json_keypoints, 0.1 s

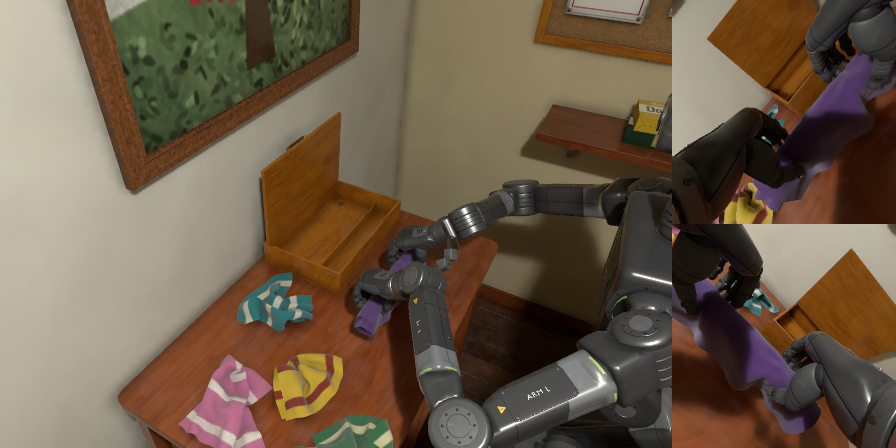R 525 -13 105, 18 -2 -98, 96 21 18, 36, tips 19 17 125, 20 70 126, 3 66 127, -13 62 121, -28 61 109. L 540 139 106, 20 -1 -98, -91 37 -18, 35, tips 21 -12 125, 22 -65 127, 4 -59 128, -13 -54 122, -28 -51 109. Camera 237 894 982, 37 -69 -62, -88 -47 0
{"right": {"points": [503.2, -11.0, 222.9, 498.4, -18.6, 100.0, 552.3, -7.0, 110.0], "thumb": [18.5, 17.1, 124.8], "index": [19.9, 70.2, 125.6], "middle": [3.1, 66.1, 127.3], "ring": [-12.9, 61.6, 121.1], "little": [-28.0, 60.5, 109.5]}, "left": {"points": [516.5, 139.5, 223.2, 515.0, 148.7, 100.5, 564.8, 128.7, 110.5], "thumb": [21.5, -12.0, 125.0], "index": [21.7, -64.5, 126.8], "middle": [3.5, -58.7, 128.2], "ring": [-13.0, -53.7, 122.1], "little": [-27.8, -50.8, 109.0]}}

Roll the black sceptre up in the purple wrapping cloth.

{"right": {"points": [516.9, -11.1, 226.0, 509.9, -16.7, 104.5, 550.2, -8.2, 108.8], "thumb": [17.8, 52.3, 114.8], "index": [20.1, 52.4, 120.7], "middle": [4.3, 52.2, 122.0], "ring": [-12.4, 59.7, 120.5]}, "left": {"points": [531.1, 137.7, 226.3, 525.6, 145.1, 105.0, 562.6, 130.4, 109.0], "thumb": [18.6, -52.4, 114.9], "index": [20.3, -43.3, 119.5], "middle": [4.6, -43.5, 120.9], "ring": [-12.1, -48.6, 119.6], "little": [-27.7, -50.7, 109.0]}}
